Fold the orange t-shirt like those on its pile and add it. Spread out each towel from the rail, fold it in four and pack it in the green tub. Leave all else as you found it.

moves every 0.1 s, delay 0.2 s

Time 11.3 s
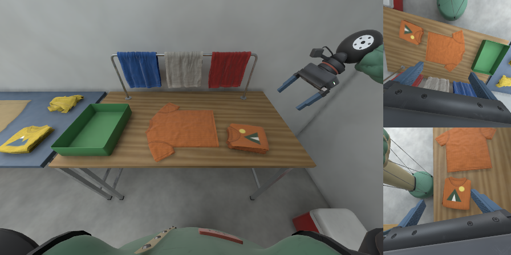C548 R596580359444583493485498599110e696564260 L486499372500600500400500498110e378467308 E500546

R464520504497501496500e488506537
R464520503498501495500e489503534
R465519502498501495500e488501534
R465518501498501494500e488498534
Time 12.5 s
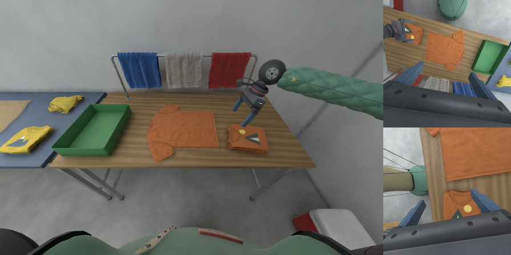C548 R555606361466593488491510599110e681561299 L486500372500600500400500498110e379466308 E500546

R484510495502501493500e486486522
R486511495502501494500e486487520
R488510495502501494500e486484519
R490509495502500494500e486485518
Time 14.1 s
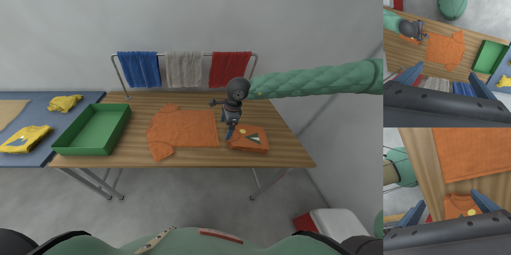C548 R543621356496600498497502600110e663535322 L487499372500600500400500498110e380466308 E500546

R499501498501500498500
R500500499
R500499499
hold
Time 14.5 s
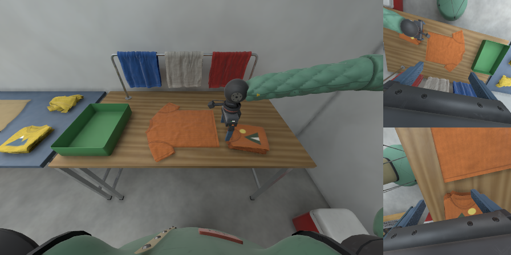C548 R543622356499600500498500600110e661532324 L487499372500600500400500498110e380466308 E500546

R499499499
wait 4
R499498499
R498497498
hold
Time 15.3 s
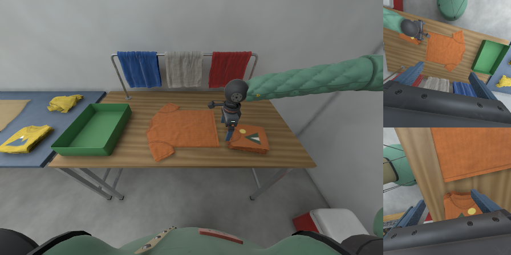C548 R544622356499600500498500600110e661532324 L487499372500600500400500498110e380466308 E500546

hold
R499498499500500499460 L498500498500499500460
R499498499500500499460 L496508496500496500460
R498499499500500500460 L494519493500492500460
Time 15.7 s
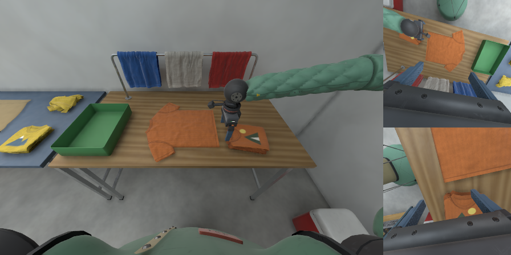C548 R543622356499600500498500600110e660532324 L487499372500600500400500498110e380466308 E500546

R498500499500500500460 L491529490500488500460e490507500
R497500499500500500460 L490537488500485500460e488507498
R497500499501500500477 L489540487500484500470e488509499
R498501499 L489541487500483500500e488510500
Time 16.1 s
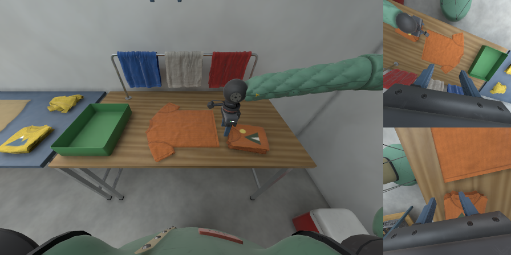C548 R543622356500600500498500600045e660532324 L484509369500600500401499484051e376468306 E500546

R498502499 L490541487500483500500e489509500
R498503500 L490540488500484499500e490509501
R498503500 L490542488500484499500e490510502
R498503499 L490541488500483500500e492509503
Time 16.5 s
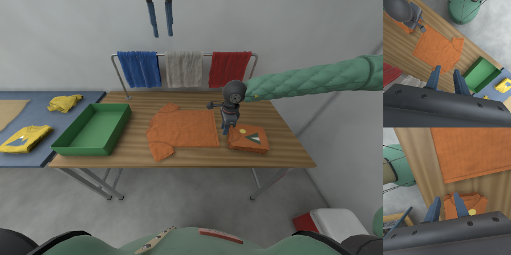C548 R542623356500600500498500600033e659532325 L480528364500600500409500459032e370470304 E500546

R498504499 L490541487500483500500e494509503
R498504500 L491543487500484500500e495509504
R498504500 L491542488501484500500e496509506
R498504499 L491542488500483500500e497509507
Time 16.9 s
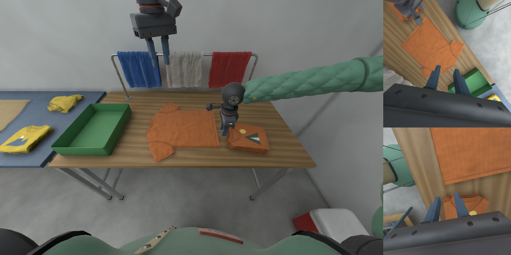C548 R542625356500600500498500600033e659533326 L476548359500600500422500437032e365473302 E500546

R498505499 L491543488500483500500e498509508
R499506500 L491544488500483500500e500509509
R499505500 L492544488500484500500e501509510
R498505499 L492544488500484500500e496521516
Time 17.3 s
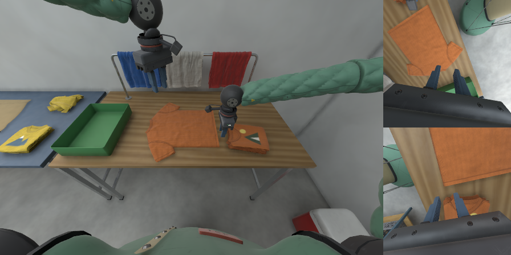C548 R541628356500600500498500600033e658534327 L473567354500600500440500420032e363476303 E500546

R498506499 L492543488501484500500e490529519
R498506500 L491545488500484500500e489536522
R498506500 L491545488500486500500e490538521
R498507500 L492546488500489500500e487543521
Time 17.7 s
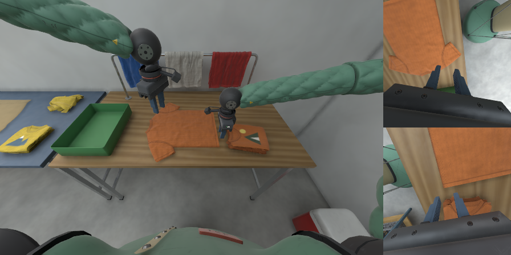C548 R541631357500600500498500600033e657536329 L470587349500600500462500408032e360483307 E500546

R498508499 L493545488500491500500e489544520
R498509499 L492546488500491500500e493535517
R499511500 L492547487501491500500e499528516
R499511500 L494545489501491500500e502525516
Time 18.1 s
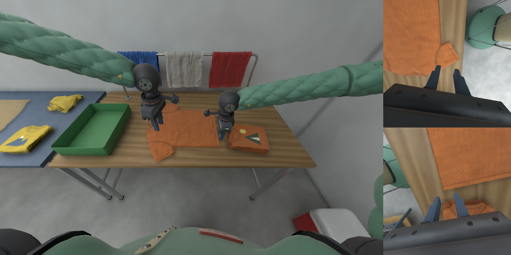C548 R540635357500600500498500600033e656537330 L466608344500600500478500402032e355500314 E500546

R499512500 L494548488500491500500e503527517
R499512500 L493546489500492500500
R499512500e493505507 L494543489500492500500e494544513
R499510500e493504507 L495536491500493500500e485555507
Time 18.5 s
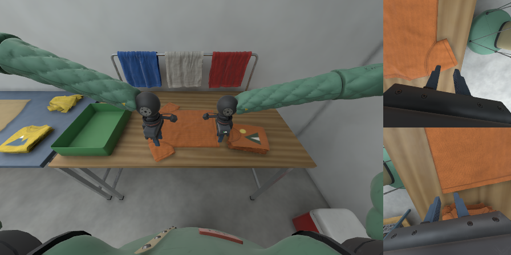C548 R540640357500600500498500600033e655540331 L463629339500600500492500400032e355511320 E500546

R498506500e495506506 L495527493500495500500e485551502
R499504499 L496518495501496500500e490539500
R500502498 L499509496e494523500
hold
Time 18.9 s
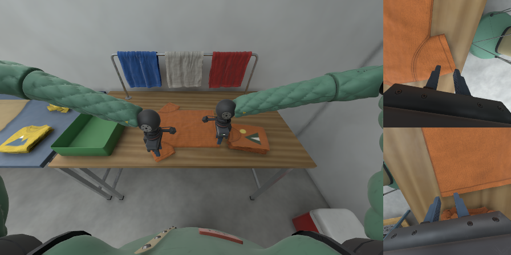C548 R539645357500600500498500600033e654542333 L461644336500600500501500400032e350531323 E500546

hold
L501499500
hold
hold
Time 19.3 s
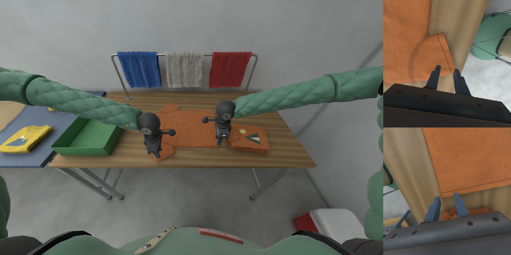C548 R539646357500600500498500600033e653542333 L461646336500600500502500400032e348536323 E500546

R500499500
L500498498
hold
R501498499 L500498499
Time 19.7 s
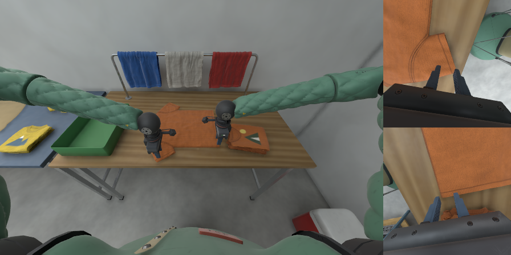C548 R539646358500600500498500600033e653543333 L461646336500600500502500400032e349536323 E500546

hold
hold
R499504500 L500504500
R498510500 L500510500
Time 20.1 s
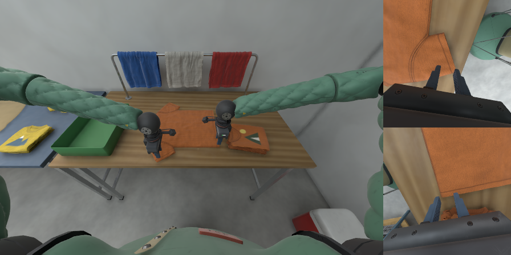C548 R539646358500600500498500600033e653542333 L461645336500600500502500400032e348536323 E500546

R498512501 L499512500
R499511501 L499510500e498517501
R500506500 L500506499e498513501
Le499507501
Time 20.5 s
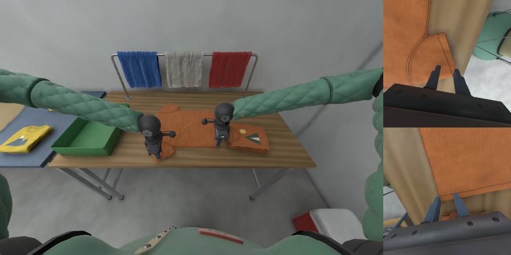C548 R539650358500600500498500600033e652545334 L461650336500600500502500400032e349539324 E500546

hold
hold
R500499499
R500500499 L500500500
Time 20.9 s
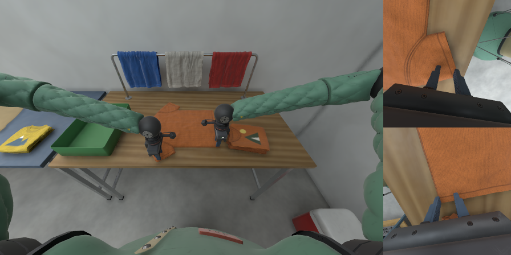C548 R539651358500600500498500600033e652546335 L461651336500600500502500400032e348542323 E500546

R500501499 L500501499
R500502499 L500501499
R500502499 L500501499
R500501499 L500501499
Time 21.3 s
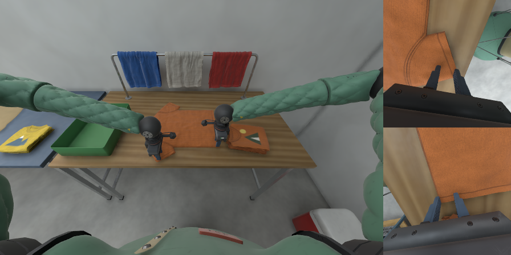C548 R539652358500600500498500600033e652546335 L461651336500600500502500400032e348542323 E500546

R500501499 L500501499
R500501499 L501501499
R500502499 L501502499
R500502499
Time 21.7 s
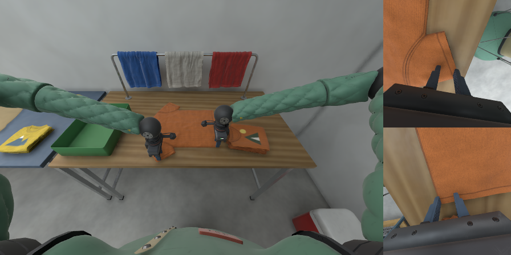C548 R539653358500600500498500600033e652547335 L461652336500600500502500400032e348543323 E500546

R500501499 L500501500
R500501499 L500501499
R500502499 L500501499
L500501499
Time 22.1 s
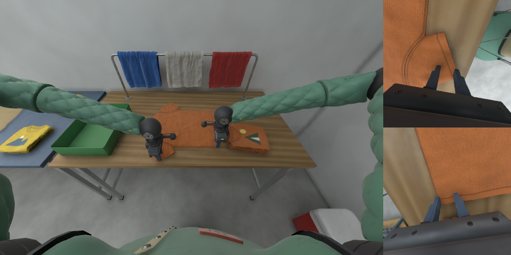C548 R539654358500600500498500600033e651547335 L461654336500600500502500400032e348544324 E500546

hold
hold
R500501500499500500493 L500501500500500500493
R500501502 L500501502
R500501503500500500500 L500501503
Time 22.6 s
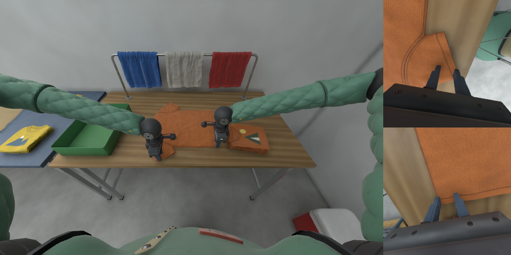C548 R539654359500600501498499600032e651548335 L461654336500600500502500400032e348544324 E500546

R501501503500500500493 L500501503500500500493
R501501503500500500493 L500501503
R500501503500500500493 L500501503500500500493
R500501503500500500493 L500501503
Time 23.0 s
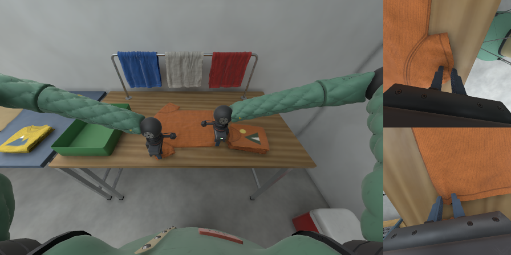C548 R539654360500600500498500600022e651548336 L461654338500600500502500400019e348544324 E500546

R500501502500500500494 L500501502500500500495
R500501501500500500496 L500501501
R501502500500500500497 L500501500501500500497
hold
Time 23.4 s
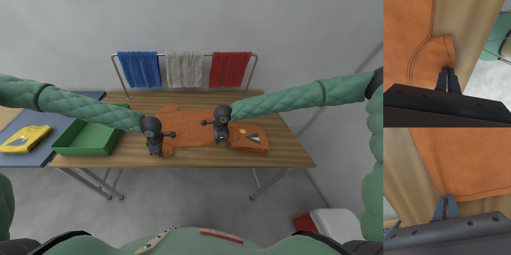C548 R539654361500600500497500600008e651548336 L461654339500600500502500400005e348544324 E500546

R500501499
hold
R501501499500500500497
L500501499500500500504
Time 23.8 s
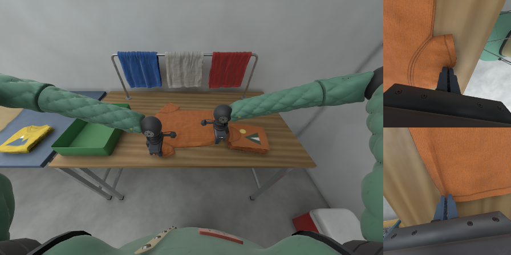C548 R539654362500600500497500600004e651548336 L461654340500600500502500400003e348544324 E500546

hold
R500501499499500500504
hold
hold
hold
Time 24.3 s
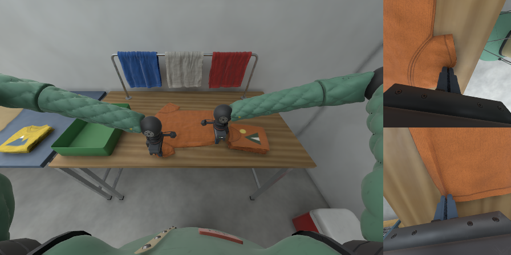C548 R539654362500600500497500600004e651548336 L461654339500600500502500400003e348544324 E500546

R501499499 L500495500
R501496499 L500489501
R500493500 L501483502
R500490500 L500479503
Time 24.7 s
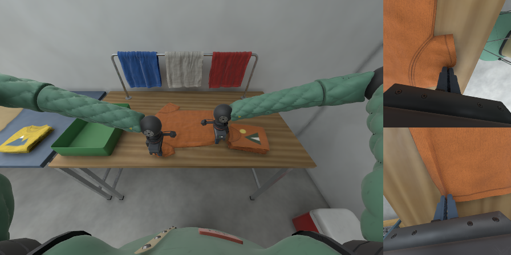C548 R539654361500600500497500600004e651548336 L461652340500600500502500400003e348544324 E500546

R501490501 L500478505499500500500
R501490502499500500500 L500478507e502488499
R501491503 L500479509498500500500e503488500
R501492503498501500500 L500480511e502490500
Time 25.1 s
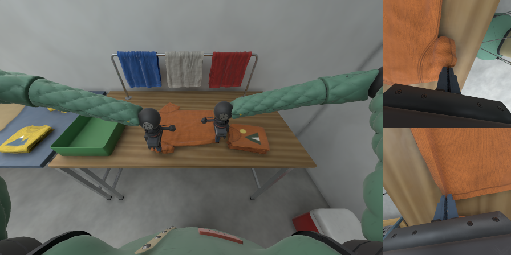C548 R539650362500600500497500600004e652546335 L461644342500600500502500400003e347540322 E500546

R500492504496500500500 L499481513497500500500e504492501
R500492504495500500500 L499482514495500500500
R500493505495500500500 L500483516495500500500
R500493505495500500500 L500485517495500500500
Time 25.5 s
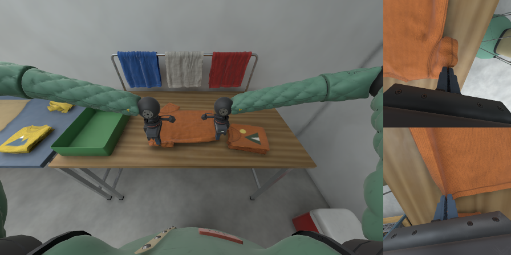C548 R539647364500600495497505600004e651544335 L460636347500600495502495400003e347534321 E500546

R501493505495500500500 L500487518495500500500
R501494506495500500500 L500487519495500500500
R500495506495500500500 L500489519495500500500
R500496506495500500500 L500491520495500500500e512500511
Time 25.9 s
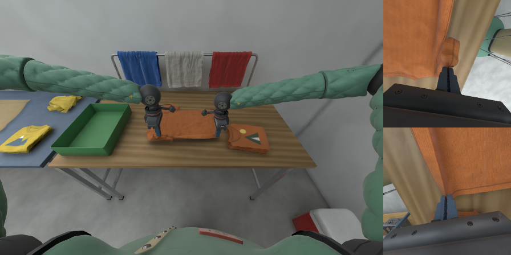C548 R539645367500599488498512599004e650544335 L460630355501599487502487401003e348532321 E500546

R500496506495500500500 L500494521495500500500e513500512
R501496506495500500500 L499495521495500500500
R501497505495500499500 L499496518496500500500
R500498505496500500500 L500496515497500500500
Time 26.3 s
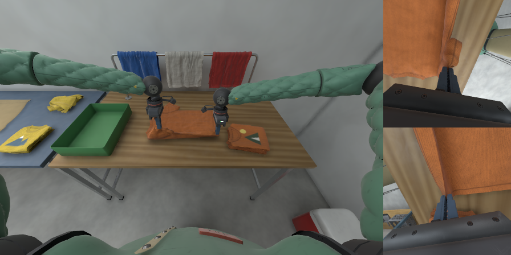C548 R539643369501598481498519598004e649544337 L460627364501598480502480402003e351531324 E500546

R500498504497500500500e493501506 L500498511497500501500
R501498502 L500498508
L500498504
L500499501500500500500
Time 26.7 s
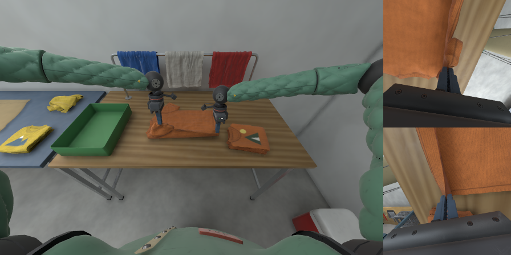C548 R539643372501597474498526597004e647544338 L459626371500597474502474403003e354531327 E500546

hold
hold
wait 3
R500499501497500500500 L500498504497500500500
R500498503494500500500 L500499510495500500500
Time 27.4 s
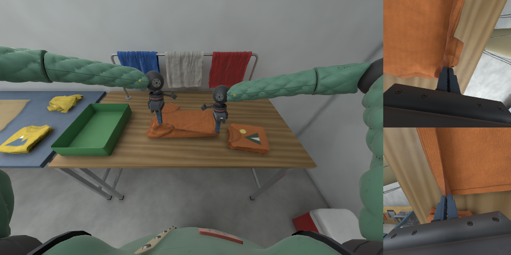C548 R539643372501597474498526597004e647544338 L459626372500597474502474403003e355532327 E500546

R500498505492500500500 L501501516493500499500
R500499506491500500500 L501502520491500500500
R500499507491500500500 L500504521491500500500e522510519
R500499506492500500500 L500505521492500500500
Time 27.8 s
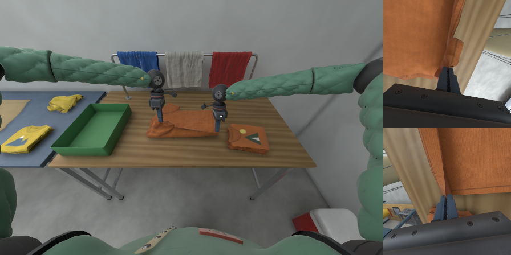C548 R539643374501594467498533594004e645545340 L459626377501595468502468405003e357533330 E500546

R500500505493500500500 L500507520493500500500
R500502505493500500500 L500509518493500500500
R500503505493500500500 L499512517493500500500
R500503505493500500500 L500514516493500500500
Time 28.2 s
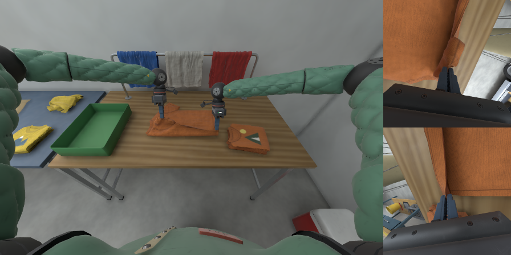C548 R539643377501590456498544590004e641548342 L459629386501589455502455411003e364537336 E500546

R500503504493500500500 L500516515493500500500
R500504503493500500500 L500517513493500500500
R501504503492500500500 L500518510493500500500e525519516
R500504502492500500500 L500519508493500500500e526520516
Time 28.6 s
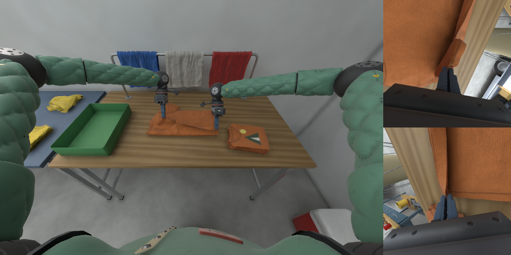C548 R539645379502584446498554584004e637551345 L459636394502584445502445416003e371544342 E500546

R500504501493500499500 L500518505494500501500e522523513
R500504500495500499500 L500515502495500500500e518521510
R500503499496500500500e488508507 L500511500496500500500
R500501498497500500500 L500507499497500500500
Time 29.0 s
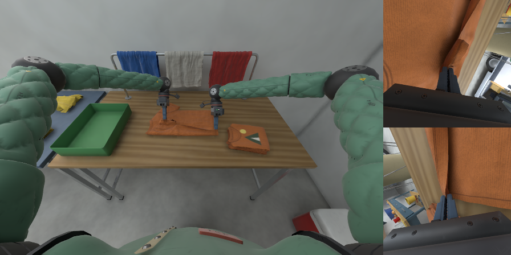C548 R539647380502577437498563577004e634555347 L459644398502577437502437423003e378550346 E500546

R500499499498500500500 L500503499
hold
hold
hold
